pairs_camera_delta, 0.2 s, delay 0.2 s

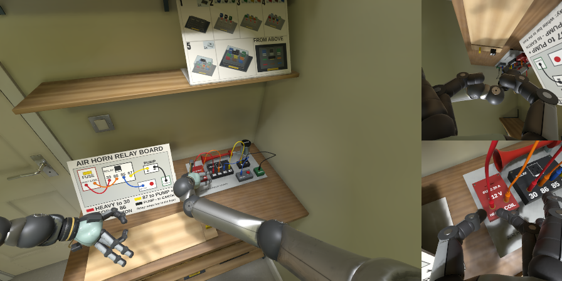R -84 184 877, 8 2 100, 100 2 -8, 14, tips 0 -17 144, 23 82 143, 0 15 146, -23 82 143. L -286 295 588, 67 30 68, -43 -59 69, 21, tips 0 21 129, 23 -103 129, 0 -18 130, -23 -102 129. Base. Camera 792, 0 -77 -64

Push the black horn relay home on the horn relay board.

R: position x=+18 y=+8 z=-64 rotation rx=-2.4 ry=-4.4 rz=-3.1 grip=+9 thumb thumb_x=+0 thumb_y=-4 thumb_z=+1 index index_x=+0 index_y=+20 index_z=-14 middle middle_x=+0 middle_y=+5 middle_z=+0 ring ring_x=+0 ring_y=+18 ring_z=-11 | L: position x=+0 y=+0 z=+0 grip=+1 thumb thumb_x=+0 thumb_y=+0 thumb_z=+0 index index_x=+0 index_y=+1 index_z=+1 middle middle_x=+0 middle_y=+0 middle_z=+0 ring ring_x=+0 ring_y=-1 ring_z=+0 | base forward=+0 left=+0 turn_left=+0.0
